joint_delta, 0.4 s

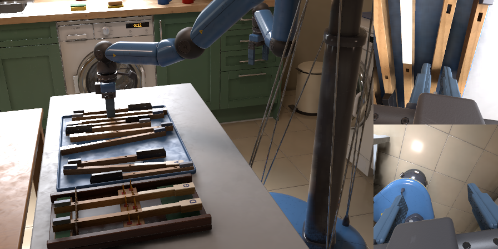R joints 65 -2 112 0 -110 -37, 221 -519 55, 0 0 -100, -48 -88 0, 94. L joints -6 38 48 0 -87 31, 647 158 29, 0 0 -100, 42 -91 0, 18. Torso joints 665. Base. Camera -57 1472 658, 27 -86 -42, -96 -29 -2

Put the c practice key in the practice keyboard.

L500500500500501500482 B500500500
